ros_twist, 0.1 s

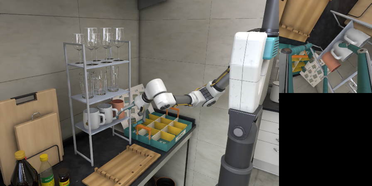R 577 47 265, 69 -6 -72, 72 15 68, 109, tips 0 -61 200, 52 30 200, -53 30 200. Base. Camera -143 823 746, 60 -74 -31, -77 -63 1

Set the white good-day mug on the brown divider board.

twist: {linear: {x: 0.044, y: 0.078, z: 0.038}, angular: {x: 0.22, y: -0.29, z: -0.59}}
gripper: {position: 0.109}
thumb: {thumb_x: 0.000, thumb_y: 0.000, thumb_z: 0.000}
index: {index_x: 0.000, index_y: 0.000, index_z: 0.000}
middle: {middle_x: 0.000, middle_y: 0.000, middle_z: 0.000}
cmd_vel: {linear: {x: 0.000, y: 0.000}, angular: {z: 0.00}}
